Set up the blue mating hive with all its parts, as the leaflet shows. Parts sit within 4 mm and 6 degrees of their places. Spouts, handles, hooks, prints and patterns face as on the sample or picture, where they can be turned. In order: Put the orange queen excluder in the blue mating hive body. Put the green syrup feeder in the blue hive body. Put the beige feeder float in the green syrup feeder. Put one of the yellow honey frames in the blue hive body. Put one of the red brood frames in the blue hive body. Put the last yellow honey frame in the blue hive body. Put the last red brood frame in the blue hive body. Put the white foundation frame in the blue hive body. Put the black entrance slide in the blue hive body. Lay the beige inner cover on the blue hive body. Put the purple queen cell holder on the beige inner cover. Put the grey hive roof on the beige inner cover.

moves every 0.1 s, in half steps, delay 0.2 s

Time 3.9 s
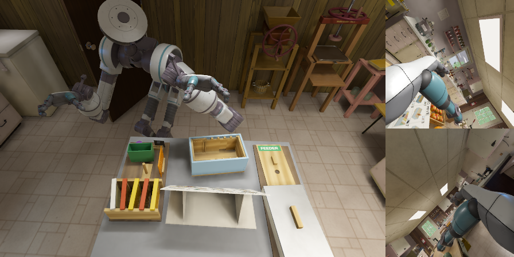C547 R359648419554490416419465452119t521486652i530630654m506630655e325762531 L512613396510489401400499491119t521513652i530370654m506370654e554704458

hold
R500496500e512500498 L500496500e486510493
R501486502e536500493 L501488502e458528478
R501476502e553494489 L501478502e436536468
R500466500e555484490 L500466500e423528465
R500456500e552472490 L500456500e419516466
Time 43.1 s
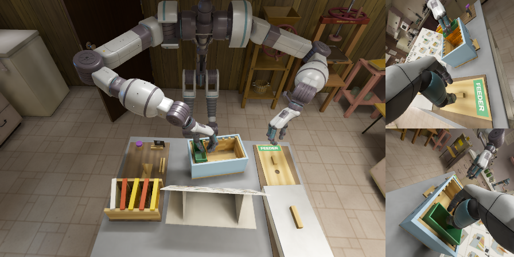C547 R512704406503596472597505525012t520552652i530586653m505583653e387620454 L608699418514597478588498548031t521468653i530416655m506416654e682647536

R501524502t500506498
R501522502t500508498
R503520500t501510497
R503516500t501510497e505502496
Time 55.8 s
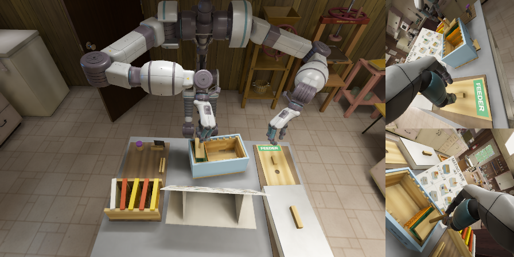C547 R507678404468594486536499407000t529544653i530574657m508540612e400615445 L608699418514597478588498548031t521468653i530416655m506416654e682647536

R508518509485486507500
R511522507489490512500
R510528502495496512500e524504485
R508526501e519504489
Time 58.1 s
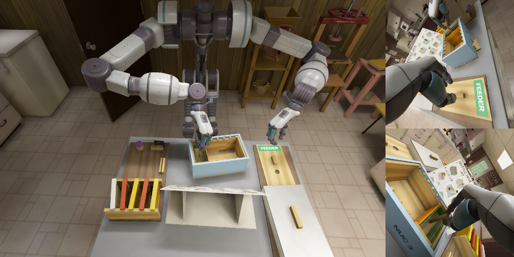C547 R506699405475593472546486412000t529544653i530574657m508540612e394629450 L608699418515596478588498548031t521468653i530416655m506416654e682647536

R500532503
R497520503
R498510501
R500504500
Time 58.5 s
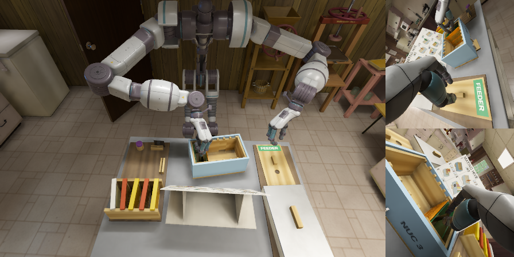C547 R506707405475593472546486412000t529544653i530574657m508540612e395633451 L608699418514597478588498548031t521468653i530416655m506416654e682647536

hold
hold
Rt505495499i500504500m500501497
Rt506496499m500501498
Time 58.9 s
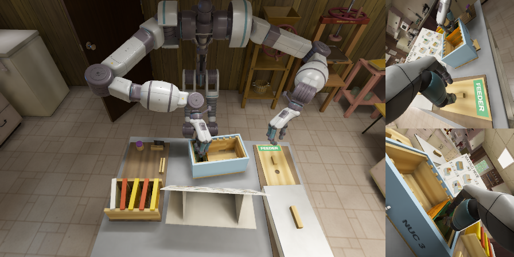C547 R506708405475593472546486412000t529544653i530574657m508540612e395634451 L608699418514597478588498548031t521468653i530416655m506416654e682647536

Rt506496499m500501498
Rt499493500i500504500m500500497
Rt496495501i500504500
Rt495497501m500500497
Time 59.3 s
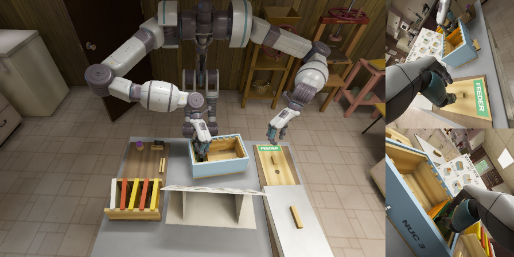C547 R506708405476593472546486412000t535540652i530578657m508541609e395634451 L608699418514597478588498548031t521468653i530416655m506416654e682647536

Rt496499501i500504500m500501498
Ri500504500m500501498
Ri500504500m500501498
Rm500501498
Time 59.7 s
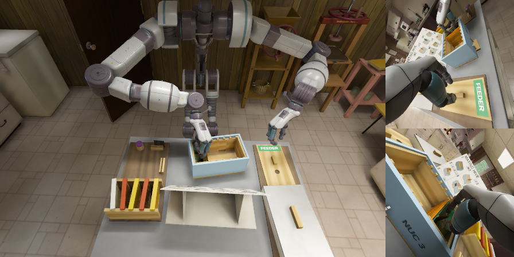C547 R506708405476593472546486412006t530535653i530582657m508541606e395634451 L608699418514597478588498548031t521468653i530416655m506416654e682647536

hold
Ri500500499m500500499
R500498500t492500500i500495498m499508523
R500488500m498533548
R500474500m498536544e497480497
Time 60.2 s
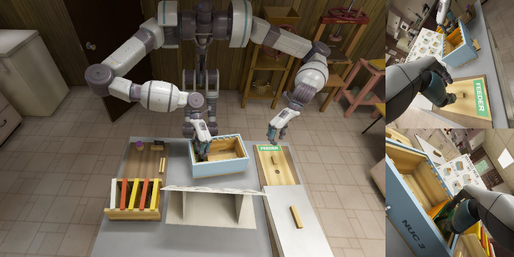C547 R506708405476593472546486412008t529535654i530585656m508542604e395634451 L608699418514597478588498548031t521468653i530416655m506416654e682647536

R498450501m499524520e496466495
R496432498501498502500m499512507e489458499
R481424484503490500500e468446514
R463430469504478502500
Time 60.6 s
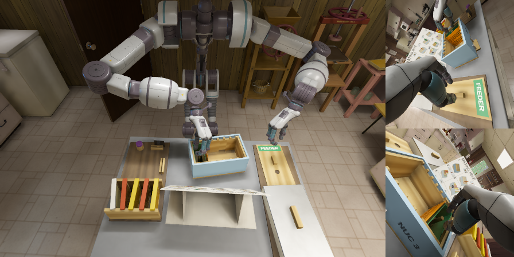C547 R506698405475593472546486412024t521535654i530581655m506577652e393628451 L608699418514597478588498548031t521468653i530416655m506416654e682647536

R447460456504470502500m500501500
R439490450505464503500
R436508446507462502500e443468553
R438508445506462500500e449462548
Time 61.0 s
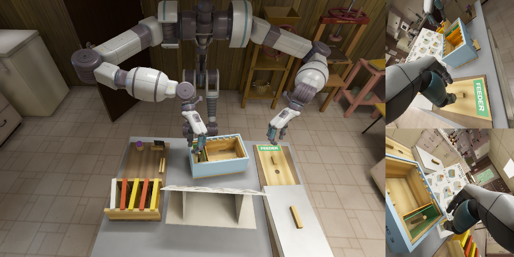C547 R496690396479593470563490423025t521535654i530581655m506581654e381617459 L608699418514597478588498548031t521468653i530416655m506416654e682647536

R438508445504462502500
R438510448504462502500
R440506448504462502500
R442508450506464500500
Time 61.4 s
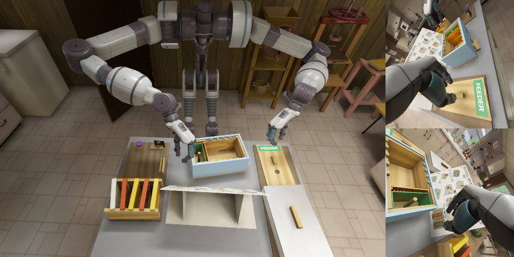C547 R485691386485594469580494441026t521535654i530581655m506581654e374612466 L608699418514597478588498548031t521468653i530416655m506416654e682647536

R446506452504468502500
R451504455504472502500
R454506458505472503500e503512495
R453508456505470503500e499548498
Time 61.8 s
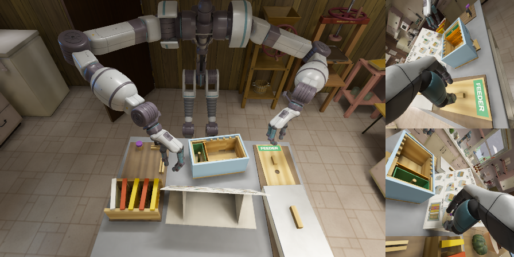C547 R474693376491595469593496463026t521535654i530581655m506581654e372603469 L608699418514596478588498548031t521468653i530416655m506416654e682647536

R448510455504468502500e502570499
R446514454504468502500e509562492
R448522455503468503500
R464530467503476503500
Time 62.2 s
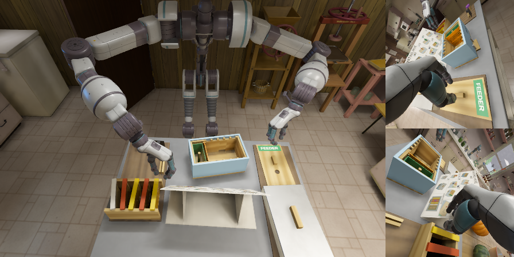C547 R464694366497596471599499484026t521535654i530581655m506581654e372611468 L608698418514596478588498548031t521468653i530416655m506416654e682647536

R483526480501488502500
R492518494500496503500
hold
hold
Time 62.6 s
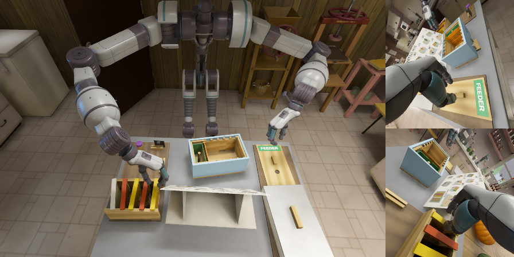C547 R457700360500596473600500499026t521535654i530581655m506581654e376620465 L608699418514597478588498548031t521468653i530416655m506416654e682647536

R501500502500500500500
hold
hold
hold
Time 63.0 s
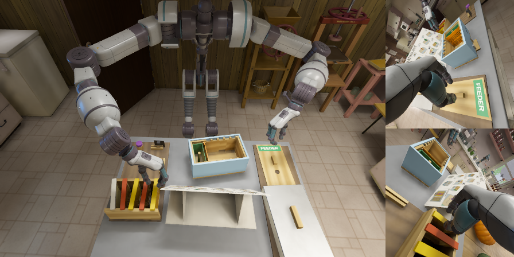C547 R457700361500596473600500499026t521535654i530581655m506581654e376620465 L608699418514596478588498548031t521468653i530416655m506416654e682647536

R500500500
hold
R502510499
R503520500
R503532500
R503534500501502502500
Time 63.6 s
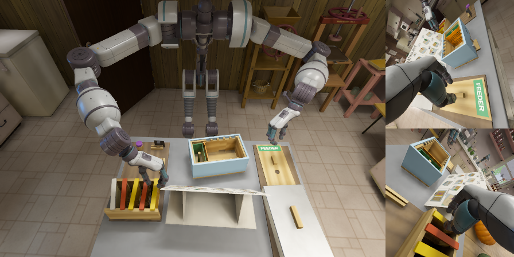C547 R458702360499596473600500499026t521535654i530581655m506581654e377621464 L608699418514597478588498548031t521468653i530416655m506416654e682647536

R501532502e506508495
R500524500500500500500e505504496
R500516500
hold
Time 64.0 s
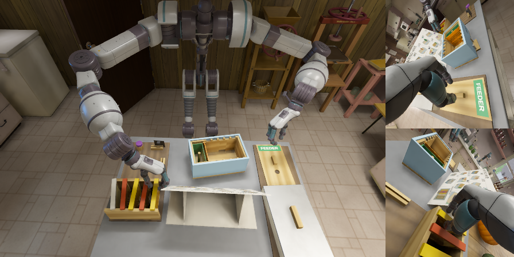C547 R458708361499596473600501499025t521535654i530581655m506580654e378623464 L608699418515596478588498548031t521468653i530416655m506416654e682647536

Rm500501501
hold
Rt501506500i500495500m500495500
Rt501508499i500494500m500493499
Rt501507500i500494500m500494500
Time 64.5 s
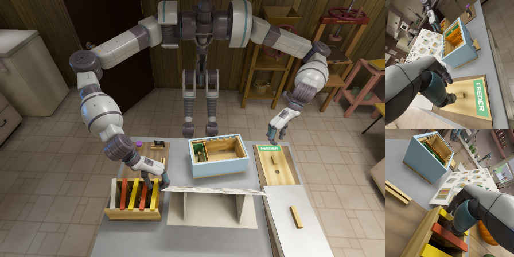C547 R458709361499596473600501499025t521535654i530581655m506581655e378624463 L608699418514597478588498548031t521468653i530416655m506416654e682647536

Rt501508499i500495499
Rt501511498i500492498m501496499
Rt501514497m501494499
Rt501514496m501493497
Rt500514496i499492498m500492496
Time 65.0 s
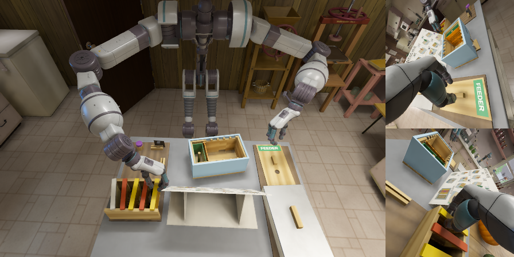C547 R458709361499596473600501499015t522540654i530576655m506576655e378624463 L608699418514597478588498548031t521468653i530416655m506416654e682647536

Rt500513496
hold
hold
R500490500
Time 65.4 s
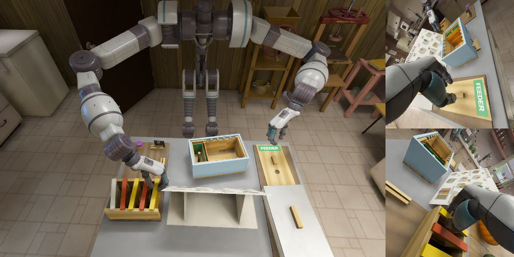C547 R458709361499596473600501499014t522540654i530576655m506575655e378624463 L608699418514597478588498548031t521468653i530416655m506416654e682647536

R500474500
R502448499
R500424500e491466505
R501404502e490454506
R503394503e490452506
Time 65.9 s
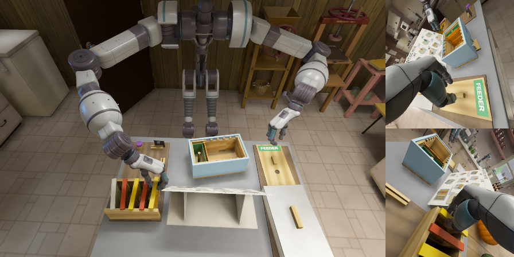C547 R458704360499596473600501499014t522540654i529576655m506575655e377622464 L608699418514597478588498548031t521468653i530416655m506416654e682647536

R509396513e488454510
R519402529e485456516
R537422550e481462521
R552448571e479470525
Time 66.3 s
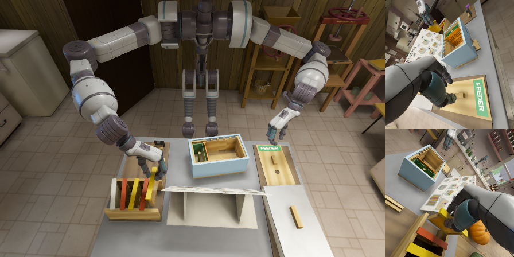C547 R459680362499596473600501499014t522540654i529576655m506575655e373609467 L608699418514597478588498548031t521468653i530416655m506416654e682647536

R563466580e484476521
R569468578502498499500e490476513
R575480576502496499500e497482505
R579488572502496499500e503484497
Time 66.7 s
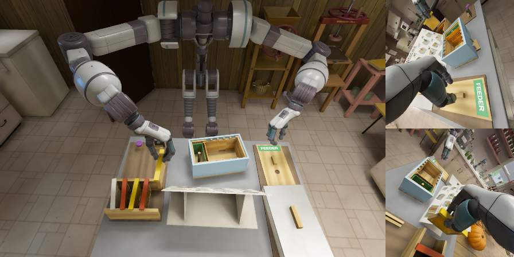C547 R468670375498596473600501498014t522540654i529576655m506575655e370605470 L608699418514596478588498548031t521468653i530416655m506416654e682647536

R585492567500494500500e512482487
R588500564500492500500e520486478
R593504560500492497500e527492470
R593510555500492497500e536492462
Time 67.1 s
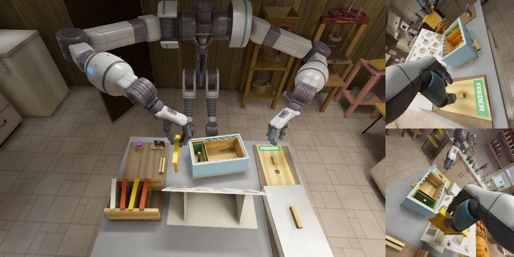C547 R487667392499596473600501502014t522540654i529576655m506575655e373600468 L608699418514597478588498548031t521468653i530416655m506416654e682647536

R595512553500492500500
R595508550499492498500
R595514553500492500500e549496453
R592516553500492500500e554494452
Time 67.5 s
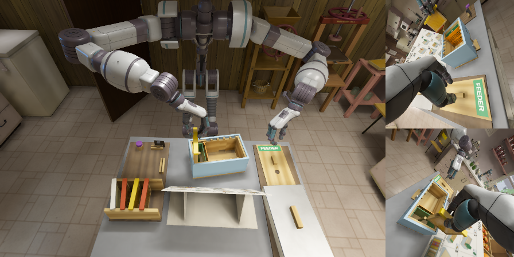C547 R507669404501596472600501508014t522540654i529576655m506575655e381598460 L608699418515596478588498548031t521468653i530416655m506416654e682647536

R583520545499492498500e550498457
R566532538500494497500e546508464
R539532522
R514524507500498500500
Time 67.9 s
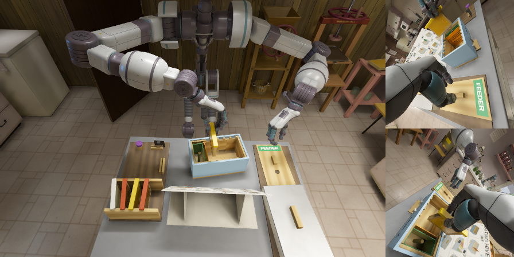C547 R526673415502596472599501513014t522540654i529576655m506575655e393598450 L608699418515597478588498548031t521468653i530416655m506416654e682647536

R501514502
R498508501
R498504501499500498500
R500500500
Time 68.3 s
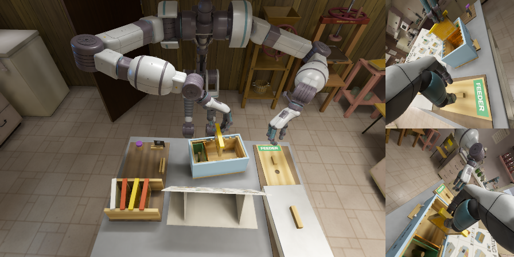C547 R529678417503596473599501514014t522540654i529576655m506575655e395600449 L608699418515596478588498548031t521468653i530416655m506416654e682647536

hold
hold
hold
R500504500498496501500
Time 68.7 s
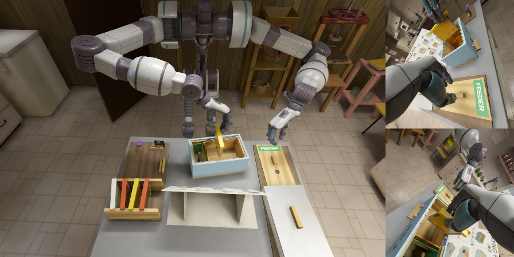C547 R529678417503596472599500514014t522540654i529576655m506575655e394600449 L608699418514597478588498548031t521468653i530416655m506416654e682647536

R500516500497492500500
R500542500500492500500
R497566500e508532494
R499580498e511536491
R500576500501500502500e509538492
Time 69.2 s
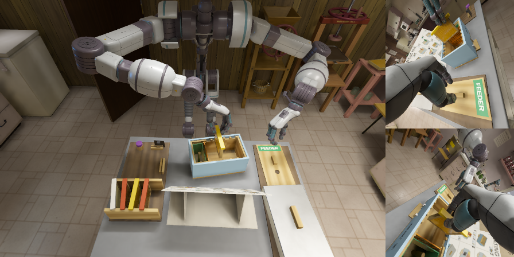C547 R529682417504596472598501518014t522540654i529576655m506575655e395603448 L608699418514597478588498548031t521468653i530416655m506416654e682647536

R500558503503500500500e510534494
R500532500
R500516500
R500508500
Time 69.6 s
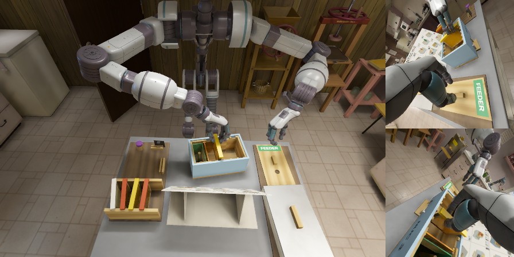C547 R529698417504596474598501519014t522540654i529576655m506575655e397610447 L608699418515597478588498548031t521468653i530416655m506416654e682647536

hold
hold
hold
hold
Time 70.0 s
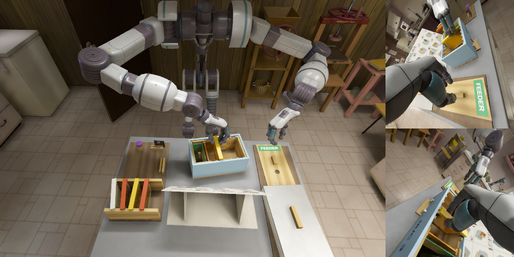C547 R529701417504596474598501519014t522540654i529576655m506575655e397612447 L608699418514597478588498548031t521468653i530416655m506416654e682647536

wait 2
R498500501
R500500503498498501500
R500500503
R500502500
R500504500
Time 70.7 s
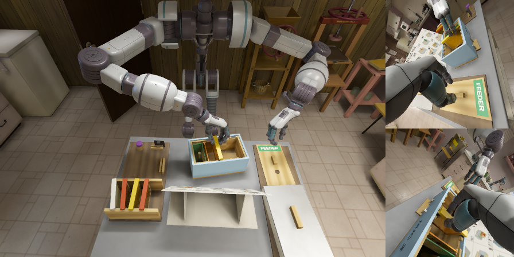C547 R529701417504596474598501519014t522540654i529576655m506575655e397612447 L608699418514597478588498548031t521468653i530416655m506416654e682647536

R500504500
R500502497
R499504498497500500500
R500506500496500498500
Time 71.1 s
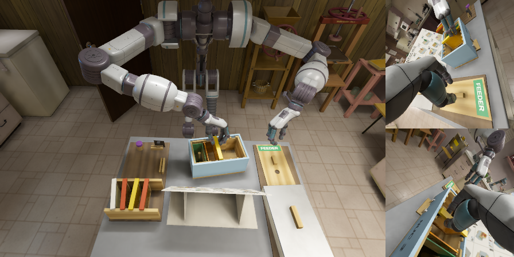C547 R529701417504596473598501520014t522540654i529576655m506575655e397613446 L608699418514597478588498548031t521468653i530416655m506416654e682647536

R500512503
R500514503497500500500
R500514500
R500512500497500500500
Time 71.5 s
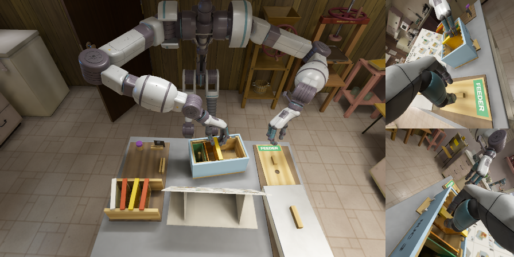C547 R529703417505596472598501520014t522540654i529576655m506575655e397614447 L608699418514597478588498548031t521468653i530416655m506416654e682647536

R500508500
R501504502
R500500500
hold
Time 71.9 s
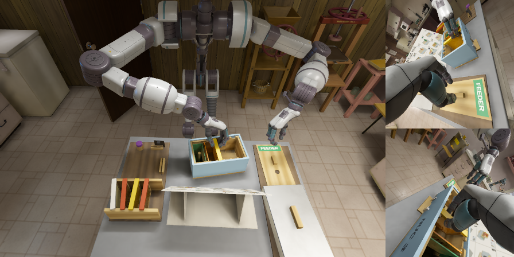C547 R529706417505595471598501520014t522540654i529576655m506575655e397616447 L608699418514597478588498548031t521468653i530416655m506416654e682647536

hold
hold
hold
R500500500t499502500i500498500m500499500
Rt501500500i500499500m500499500
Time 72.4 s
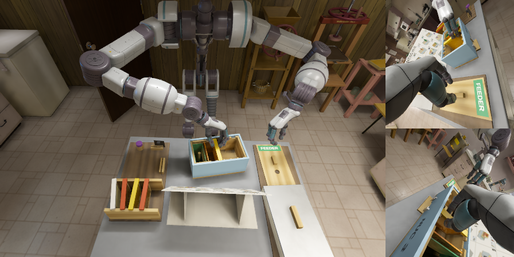C547 R529706417505595471598501519015t522540654i529576656m506575655e397616447 L608699418514597478588498548031t521468653i530416655m506416654e682647536

Rt500499500i500501500m500501500
R500498500
R500490500i500501499m500501499
R500476500t500500499i500501500m500501500e500482500
R495452497t500495499i500505500m500505500e493466504
R485438492m500506500e485460510
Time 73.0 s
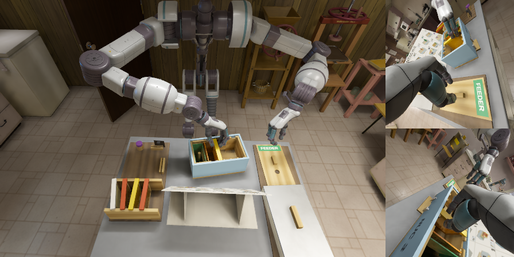C547 R529705417505595470598501519018t522538654i530577655m506576655e397616447 L608699418514597478588498548031t521468653i530416655m506416654e682647536

R460448471500504500500t499497500i500503499m500503500e471468522
R432466448500506500500i500500499
R415488433503506500500
R411498432503506500500
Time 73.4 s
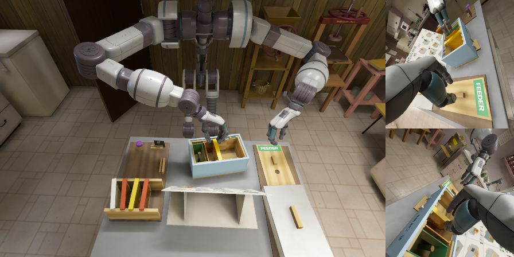C547 R521693411504595470598501517027t522534654i530581655m506581655e390608451 L608699418514597478588498548031t521468653i530416655m506416654e682647536

R411502432502506499500e459508535
R413504432500506500500e465508533
R413504432500506500500e471512527
R413502432501506502500e475512524
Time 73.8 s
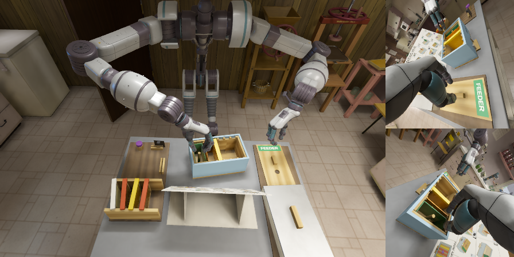C547 R505693398504596471599500514026t521534654i530581655m506581655e383609457 L608699418514597478588498548031t521468653i530416655m506416654e682647536

R412504433501508502500e478514521
R413500432498508501500e483510520
R412504433498506501500e487512516
R412504433500506500500e492512509
